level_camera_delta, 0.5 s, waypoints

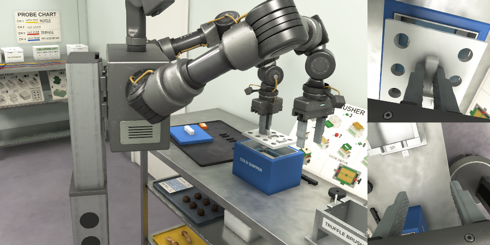R 347 373 962, 0 100 0, -85 0 -53, 56. L 309 477 1326, 0 100 0, 85 0 53, 13. Base. Camera 666, 1 32 95, 100 -3 0

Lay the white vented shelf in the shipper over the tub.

R500500500 L500535502499500500487 B500500500
